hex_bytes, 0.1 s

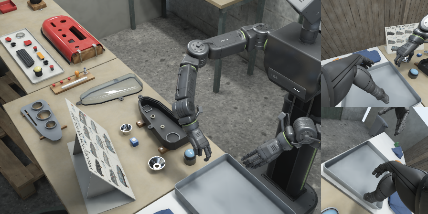R 131 1155 1008, 1 100 1, 59 0 -81, 54, tips 13 6 105, 20 73 106, 5 73 105, -8 34 56, -18 33 50. L 306 1048 908, -32 84 44, 80 -1 60, 81, tips 13 10 103, 18 -89 104, 3 -90 105, -11 -90 102, -24 -88 86. Base. Camera 1311, -2 67 74, 100 3 0

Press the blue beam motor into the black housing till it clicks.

8008008008008008005508008008008008008008008008008008008008008008007FD8047FD80280780100080080080080080080080080080080080080080080080082E77B7FE
